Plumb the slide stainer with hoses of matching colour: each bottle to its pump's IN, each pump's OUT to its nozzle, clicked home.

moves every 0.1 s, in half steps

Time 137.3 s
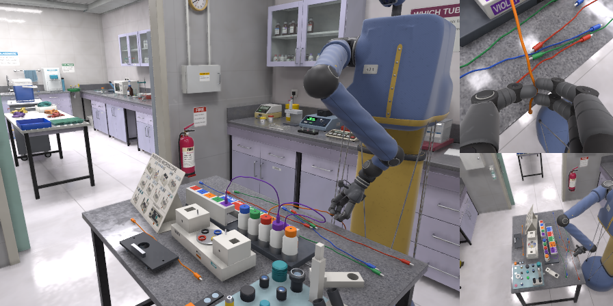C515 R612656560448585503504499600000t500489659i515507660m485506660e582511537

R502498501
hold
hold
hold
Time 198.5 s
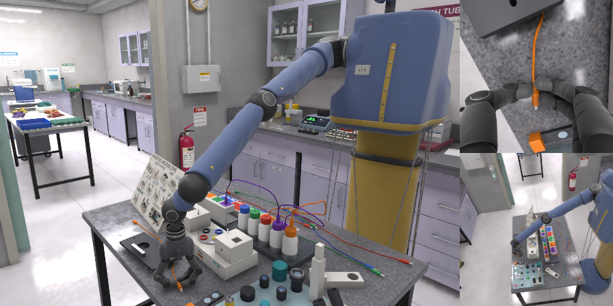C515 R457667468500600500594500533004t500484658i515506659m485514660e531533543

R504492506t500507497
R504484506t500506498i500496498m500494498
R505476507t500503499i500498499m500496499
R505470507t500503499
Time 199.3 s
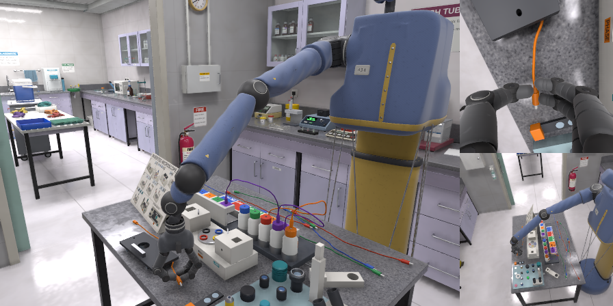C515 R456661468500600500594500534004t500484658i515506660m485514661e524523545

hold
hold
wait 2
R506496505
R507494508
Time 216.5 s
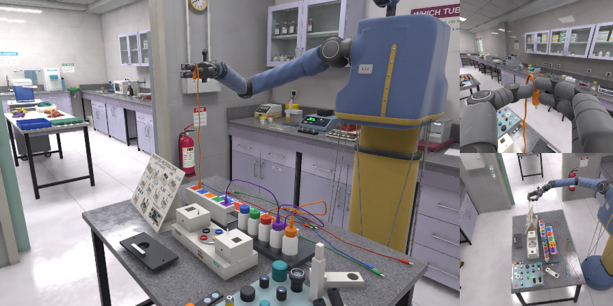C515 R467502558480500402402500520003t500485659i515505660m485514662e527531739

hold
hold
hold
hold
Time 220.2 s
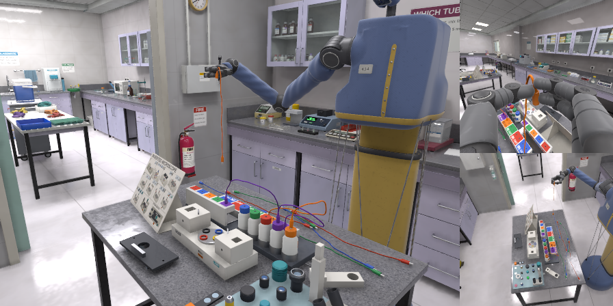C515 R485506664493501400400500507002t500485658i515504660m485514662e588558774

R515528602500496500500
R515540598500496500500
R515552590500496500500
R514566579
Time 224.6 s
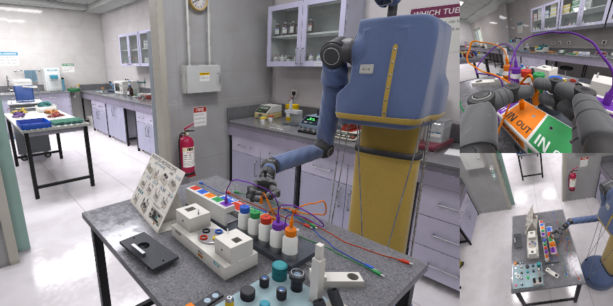C515 R532633557478504403403503523002t500485658i515504660m485514662e641618704

R494538490500506500500t500507497i500495498
R499526493500506500500t500506497m500492496
R501518494t500504498i500497499m500494497
R502510496
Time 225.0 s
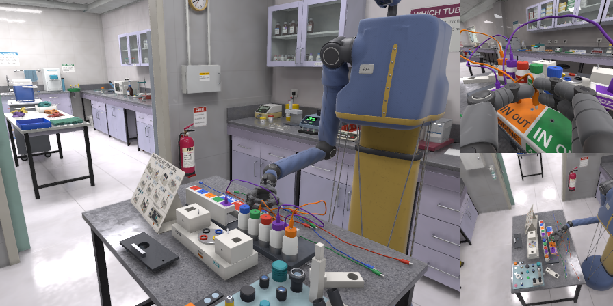C515 R531640555474504404404504526002t500485659i515504660m485514662e643619701

hold
Rt500504498
R504496502500502500500
hold
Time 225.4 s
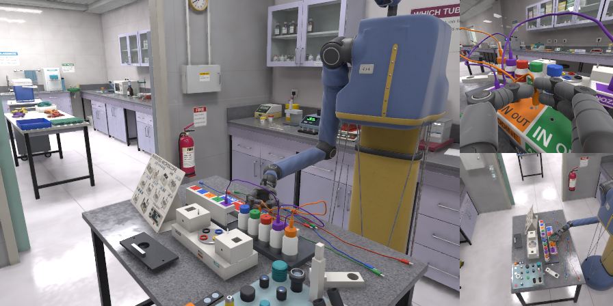C515 R531640555473504404404504527002t500485659i515504660m485514662e643619700

hold
R503498499
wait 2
R502498501
hold
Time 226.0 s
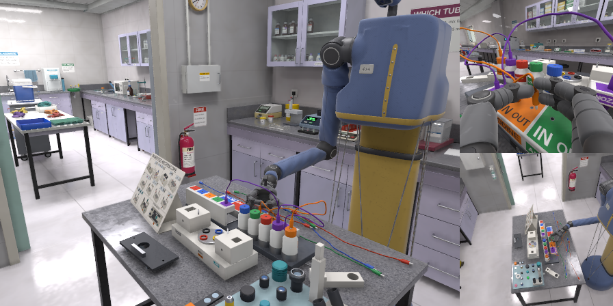C515 R531640555473504404404504527002t500485659i515504660m485514662e644619700

hold
R505500494
R512502486502500501500
R512504486
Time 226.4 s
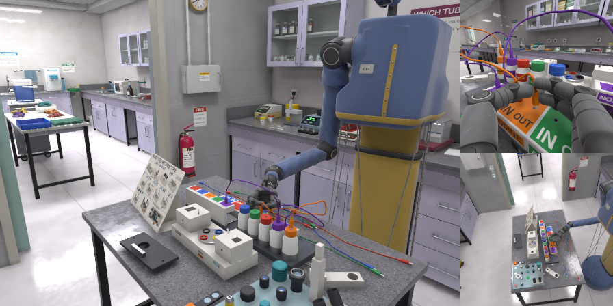C515 R532641553473505404404503527002t500485659i515504660m485514662e644619699

R508504488
R505502494
R502502496
R502502496
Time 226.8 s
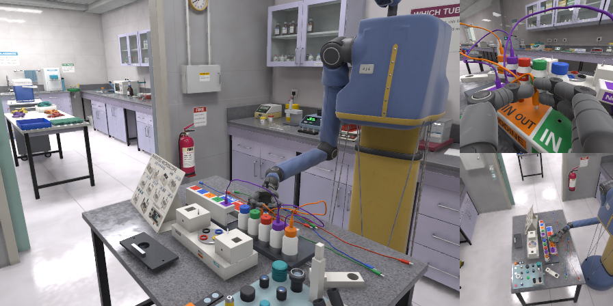C515 R532642552473505404404503527002t500485659i515504660m485514662e644619698

R502502496
R502502496
R502500496
R502502496
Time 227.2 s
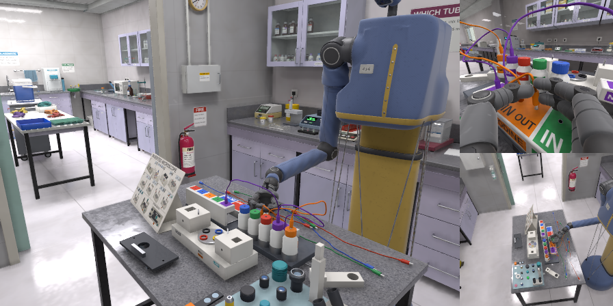C515 R532643551473505404404503527002t500485659i515504660m485514662e644620697

R502502496
R501502498t500505498
Rt500506497i500496497m500493496
Ri500495497m500492496
Rt500507497
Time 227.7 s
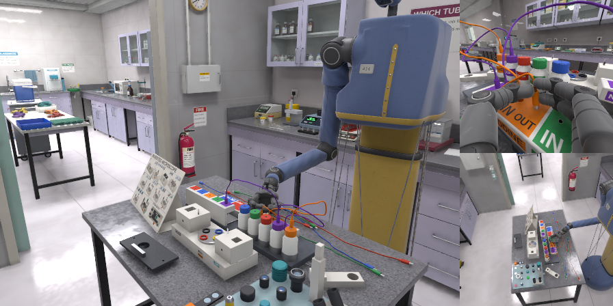C515 R532643551473505404404503527002t500485659i515504660m485514662e643620697

Rt500509495i500493496m500490495
R500502504t500513493i500490494m500487493
R497506510t500514492i500490493m500486492
R497508510i500490493
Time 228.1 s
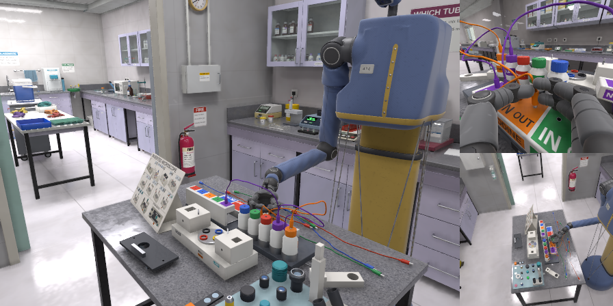C515 R532644552473505404404503527000t500485659i515503660m485513661e643620698

R498510508
Ri500490494
hold
hold
R500512504
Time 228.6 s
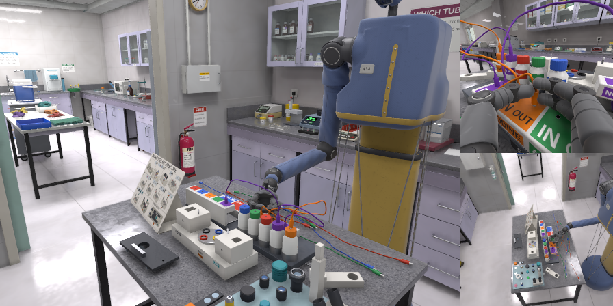C515 R531644552473505404404504527000t500485659i515503660m485512661e643619698

R500518504
R501524503
R501526503
R501522503
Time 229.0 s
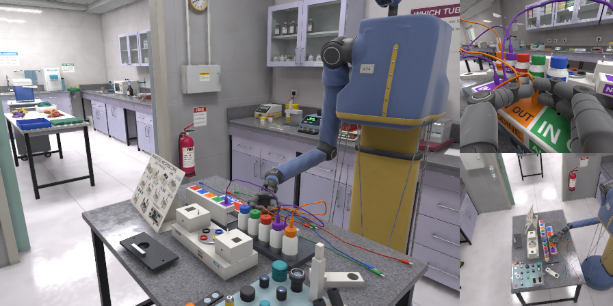C515 R532646552473504404404504527000t500485659i515503660m485512661e643619698

hold
R500520504503500499500
R500518504
R500508504
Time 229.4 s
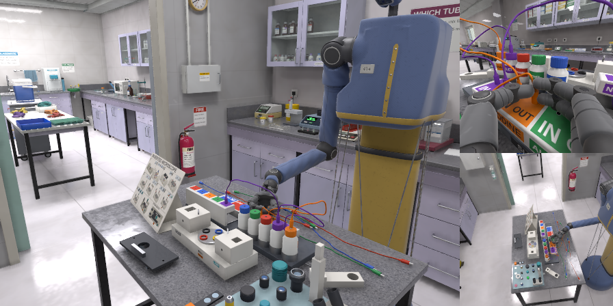C515 R532646552473505404404504527000t500485659i515503660m485512661e643620698

R498500504
R499498502
hold
Rm500488493
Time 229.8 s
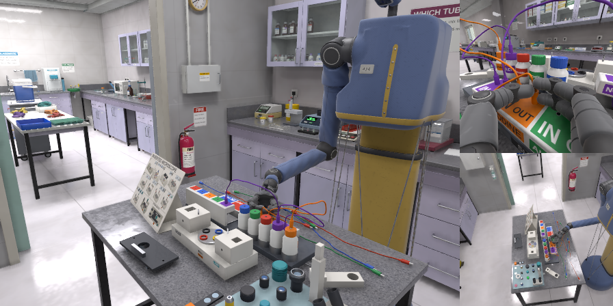C515 R532646552473505404404504527000t500485659i515503660m485512661e643620698

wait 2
R501498503t500510494i500496496m500492495
R502498501t500502497i500506499m500500497
Rt500497499i500513500m500505498
R501496503t500496500i500514501m500505499
Rt500496500i500512501m500505500
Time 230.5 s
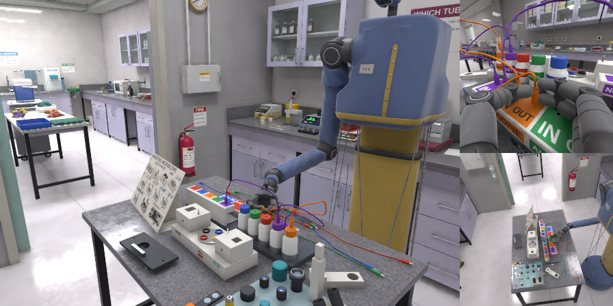C515 R531645552473505404404504527010t500482658i515513659m485515659e643619698

Ri500505501m500503501
R504494505t500499500i500501500m500501500
R506492510i500499500
R508490515t500501500
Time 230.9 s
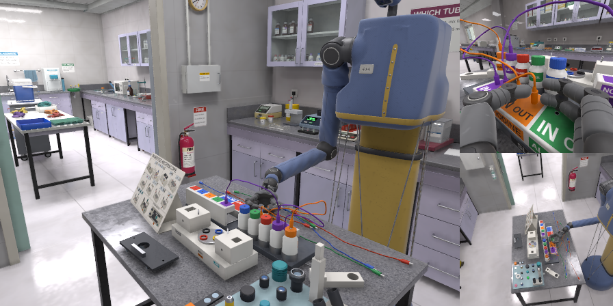C515 R532645554473505404404504527016t500480658i515518660m485518660e644619699

R509488522500498500500t500496500i500504500m500504500
R509482527500490500500t500494500i500507500m500507500
R508476529502480501500i500506500
R506468532512472499500
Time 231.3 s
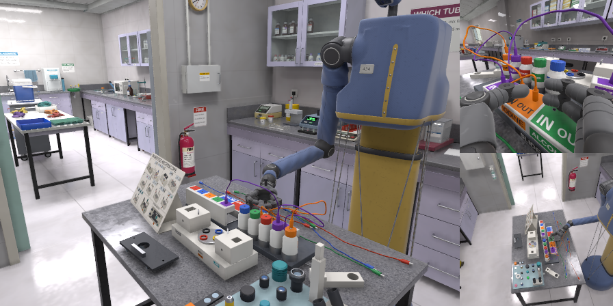C515 R533642559480506402402503520025t500475659i515523660m485523660e640617706

R506462537521466499500
R508462538528464498500
R510464539531466500500
R511470544535468502500
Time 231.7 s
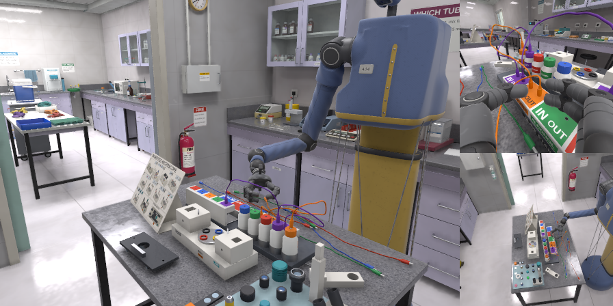C515 R535635567503525403400503497028t500474658i515524660m485524660e616610721

R511478548537468503500e374446553
R513486554538468506500
R514492556536468509500
R514498561537468512500
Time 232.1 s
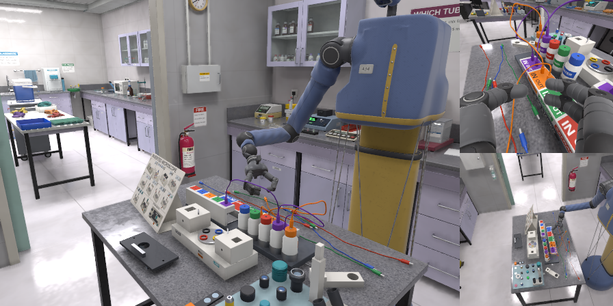C515 R538633579521550416403502476028t500474658i515524660m485524660e592598732

R516502562537466512500
R514508565536466514500
R516512569535466515500
R516514569534468517500
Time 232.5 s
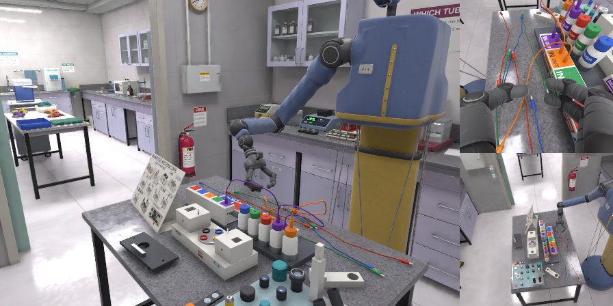C515 R541636594532572438411501455028t500474658i515524660m485524660e571584738

R517516567533468519500e416430511
R516520566532468521500e406410517
R515524568533470524500e401394519
R514528570534476526500e410398513
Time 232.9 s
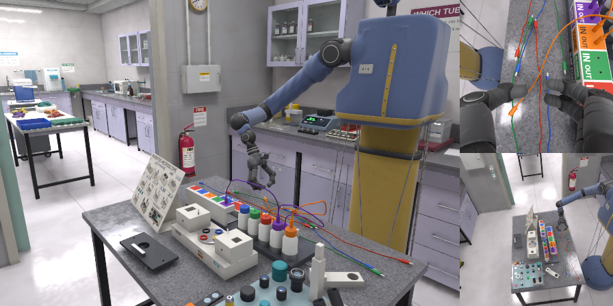C515 R544642609530588464423500436028t500474658i515524660m485524660e553566742

R514530565533482528500e425414502
R513530558531498527500e441434492
R509528547531516527500e452454480
R509526531529534522500e456474467
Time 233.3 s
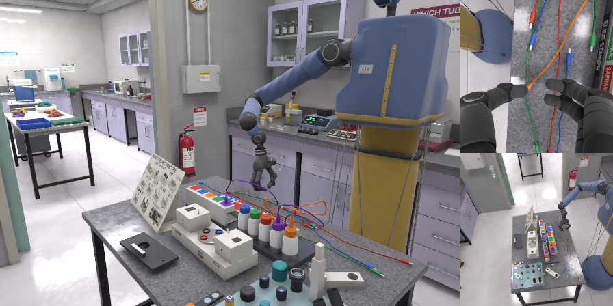C515 R545649623512599487424501435028t500474658i515524660m485524660e539551740

R504524518525546517500e470502458
R503522508519550512500e477508461
R503518504512550506500e474494467
R502512501508544502500e472482479
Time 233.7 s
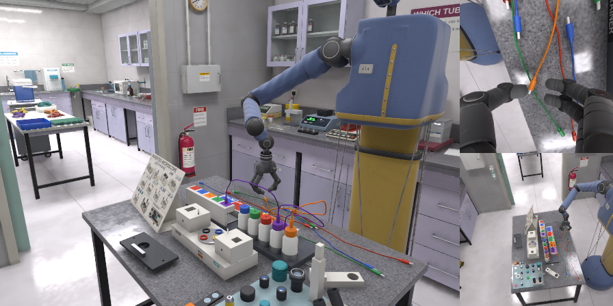C515 R545655626500600500406500467028t500474658i515524660m485524660e533551731

R503508499502534501500e479478489
R503502499500520500500e488482501
hold
hold
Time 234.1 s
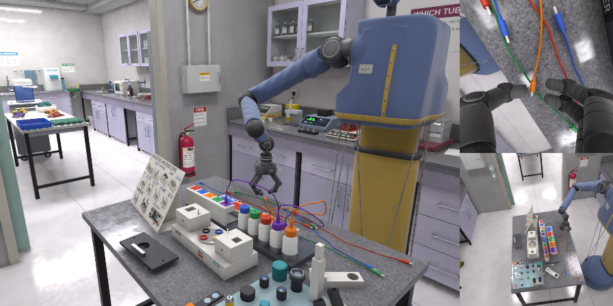C515 R545656626500600501401500483028t500474658i515524660m485524660e530548730

R504498500500500500500
hold
hold
R505506498500496500500e497494501
R508518497500492500500e494492499
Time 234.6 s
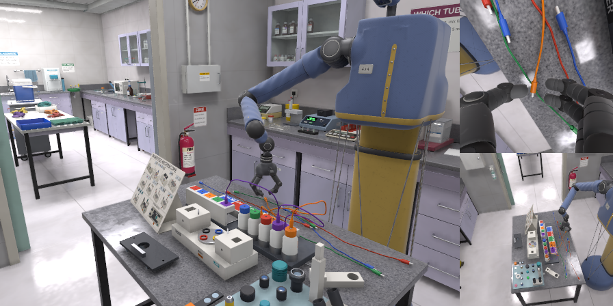C515 R545658626500600501402500481028t500474658i515524660m485524660e530548729

R507526499499488502500e494490499
R507528499499488502500e499496502
R507530499498492499500
R506532501
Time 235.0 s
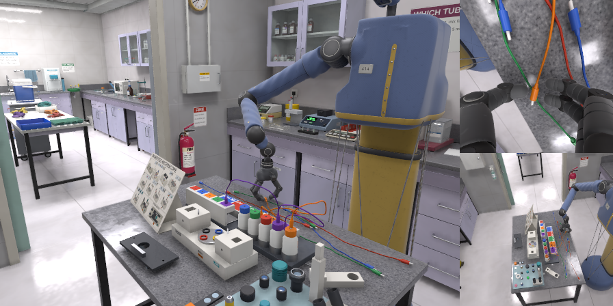C515 R546665626500600500403500474028t500474658i515524660m485524660e530549728

R504526502
R503518499
R503510499
hold
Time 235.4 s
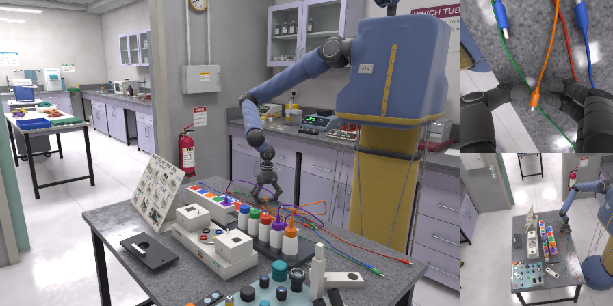C515 R546668626500600500403500474027t500475657i515524660m485524660e531550728

Rt500499502
Rm500500501
Ri500501501
Rt500499503
R502502501t500502502i500498501m500497501
Rt500504501i500496501m500496501
Rt500504500
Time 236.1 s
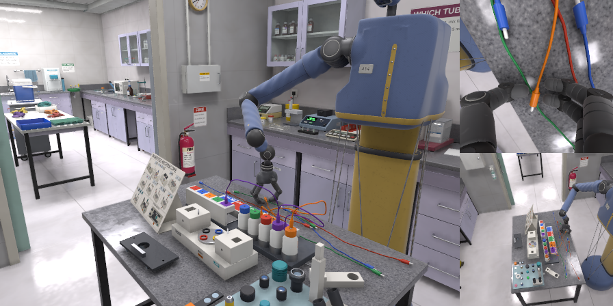C515 R546668626500600500403500474023t500476659i515522660m485522660e531550729

Rt500504500i500495500m500495500
Rt500503500i500495500m500495500
Rt500503500i500495500
Rt500503500i500495500m500496500
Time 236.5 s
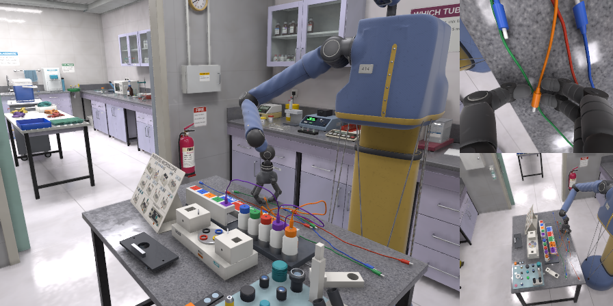C515 R546668626500600500403500474015t500480658i515517660m485517659e531550728

Rt500503500i500496500m500496500
Rt500503501i500496501m500496501
Rt500503501i500496501m500496501
Rt500504501i500496501m500496501
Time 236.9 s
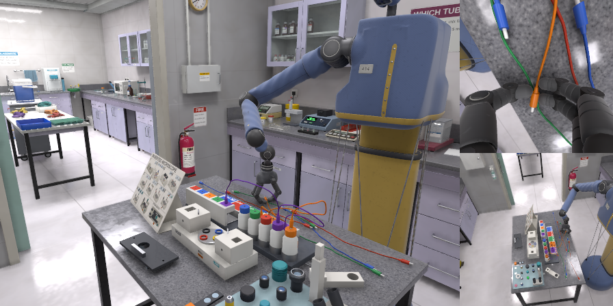C515 R546668626500600500403500474009t500482659i515513660m485513660e531550729

R502502501t500499500i500495500m500501500
Ri500495500
Ri500494500
R504502502502500501500i500495500
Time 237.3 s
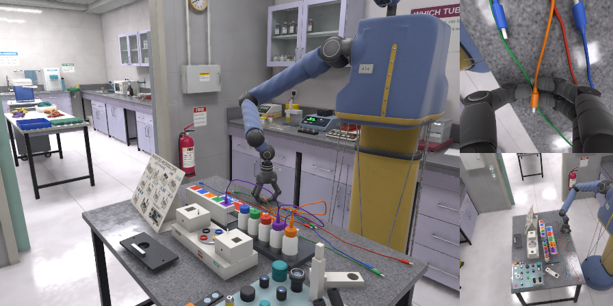C515 R546668626500600500403500475008t500481658i515509660m485514660e531550729

Ri500495500
Ri500495500
Rt500502500i500499500m500499500
Rt500505499i500498499m500497499
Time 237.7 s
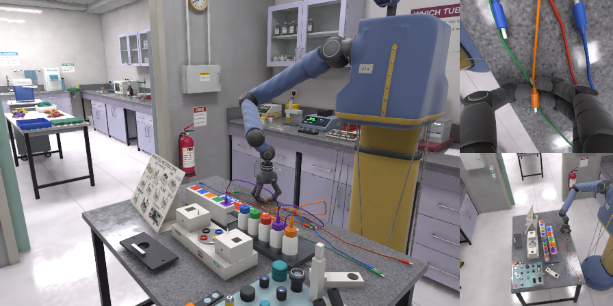C515 R546668626500600500403500475007t500481658i515506660m485515660e531550728

Rt500508497i500496497m500495498
Rt500508496i500495497m500494497
R502498501
R502494501t500507497m500494498
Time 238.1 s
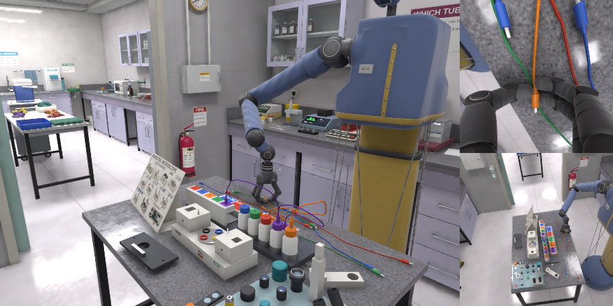C515 R546668626500600500403500474005t500483658i515506659m485514659e531550728

R504486502t500506498i500496498m500495498
R503478499t500505499m500496499
R503474499t500505498
R503474499i500496498m500495498
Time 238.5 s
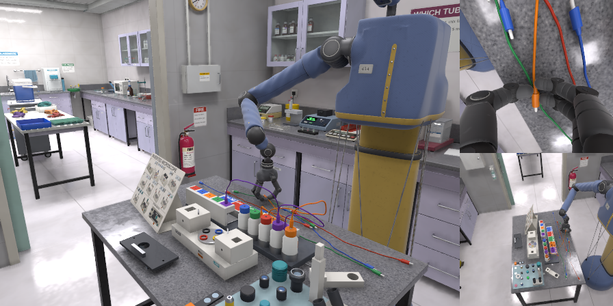C515 R546664626500600500403500474005t500483658i515506660m485515660e530549728

R503478499
R503484499
R503490499
hold
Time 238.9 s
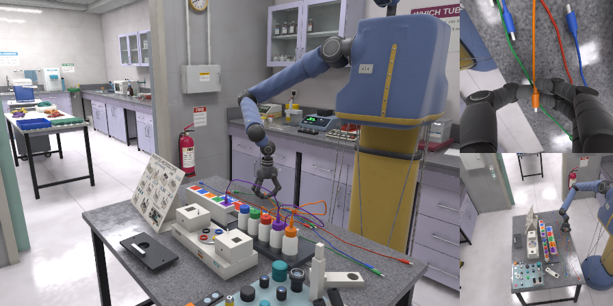C515 R546661626500600500403500475005t500483658i515506660m485514660e529548728

hold
hold
R503482499500498500500
R501464494498496499500
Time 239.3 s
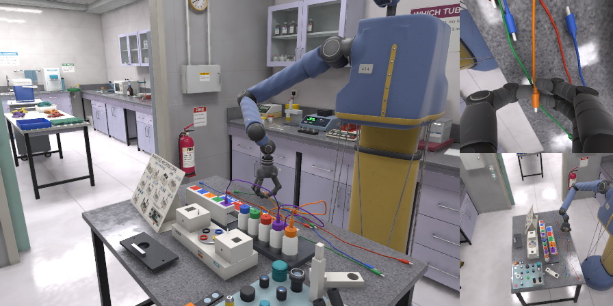C515 R546659626500600500404500473005t500483658i515506660m485514660e529547728

R499444479494496499500t500504498i500496498m500496498
R496430464490494497500i500497499
R492420449487494495500m500496499
R492418437483496494500
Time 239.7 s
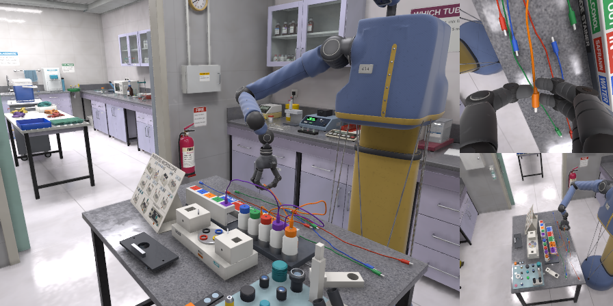C515 R545644617503600492405500470005t500483658i515507660m485515660e526542728

R489418429481496493500t500505498i500496498m500495498
R486422426481498493500i500495497
R484424425480502494500t500506497m500494497
R484428425480504494500t500507497i500494497m500493497
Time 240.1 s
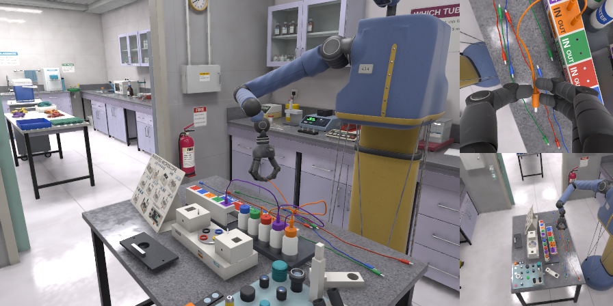C515 R541628600507597478405500469005t500483659i515506660m485514660e523539726

R483428424479504494500t500508496
R482428421479504494500t500507497
R479430422479506494500t500507496i500494497
R478430424479506494500t500507497
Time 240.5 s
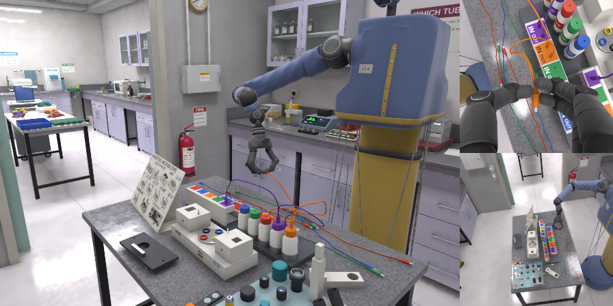C515 R537613583511592463404500473004t500484658i515506660m485514661e521538722

R475428426477506493500t500507496
R474428428474508494500t500507497e496490503
R471428429474510494500t500507496e497492505
R468428430472510493500t500508496m500492497e501496507
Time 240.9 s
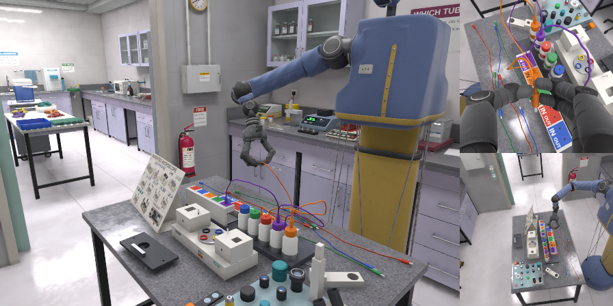C515 R530597567513584447402501479004t500484659i515506660m485514661e519538719

R465428433470510494500
R462428438467510494500
R456428446464512495500
R451430455462514494500
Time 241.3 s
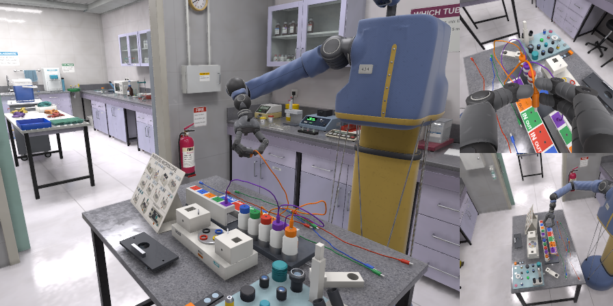C515 R520581553511568428401502486004t500484659i515506660m485514661e520538721

R445438467458516494500
R442446482457518496500e534500565
R442460500456518498500e535488572
R444472512458516499500e538490571
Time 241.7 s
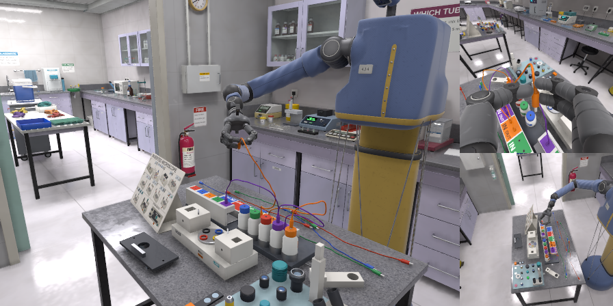C515 R507570549504544410400503497004t500484659i515506660m485514661e525538732

R447488525462516499500e542502564
R453504535466516501500e545512557
R458514539468514502500e546518550
R458524548470514502500
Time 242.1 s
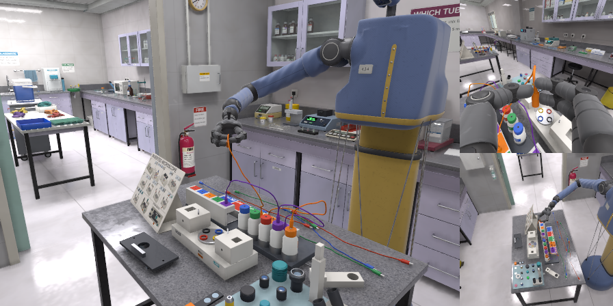C515 R496570556495521402400503506004t500484659i515506660m485514661e534539743

R456538556470516502500
R457552563474518502500
R458566569483518503500
R463574569490516502500e545532525
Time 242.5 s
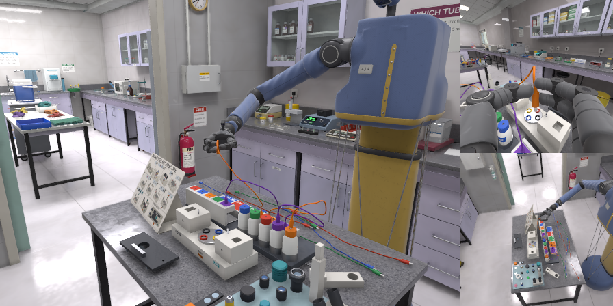C515 R486581570483506402401503517004t500484659i515506660m485514661e544546751

R468580562496516500500e541530521
R473586558498518499500e540536514
R475590553498518499500e541542507
R479594545500518500500
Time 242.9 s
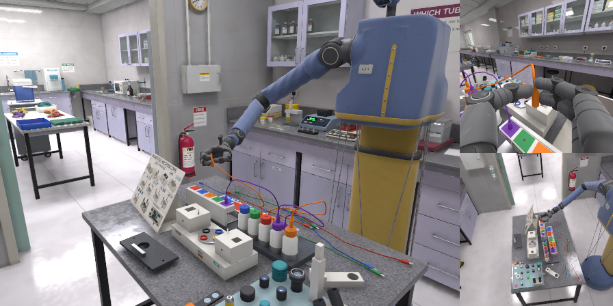C515 R479600582472504404404504528004t500484659i515506660m485514661e553552754

R482596536500518500500
R486592527501516498500t500507496m500493496
R491580518501514498500t500507497m500494497
R494562508500510500500t500507496m500493496e524544479
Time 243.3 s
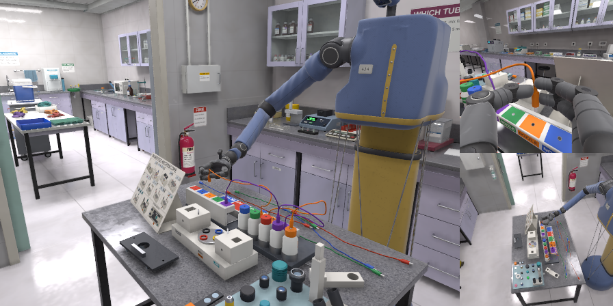C515 R475620587462504408408505538004t500484659i515506660m485514661e562565751

R497548501500508500500t500506497i500495498m500494497e517536480
R498532499500508500500e515528483
R501520498500508500500
R499510497
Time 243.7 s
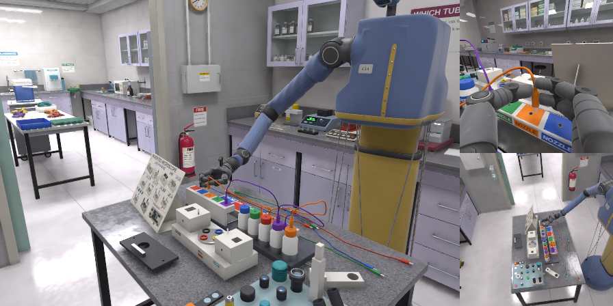C515 R474627587457504410410505543004t500484659i515506661m485514661e565571748

hold
R503496499
hold
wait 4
R502494501
